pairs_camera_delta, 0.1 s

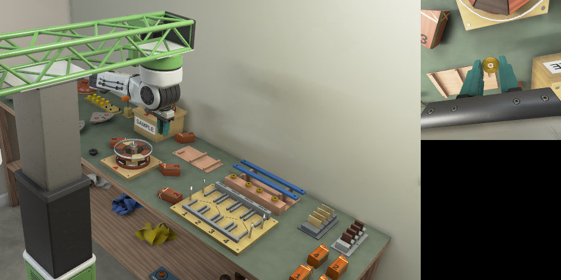R -227 -40 2089, -9 87 49, -74 -39 55, 29. Base. Camera 1126, 10 -87 -48

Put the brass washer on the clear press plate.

position x=-42 y=-1 z=-28 rotation rx=-0.5 ry=+0.3 rz=+0.5 grip=-9 | base forward=+0 left=+0 turn_left=+0.0
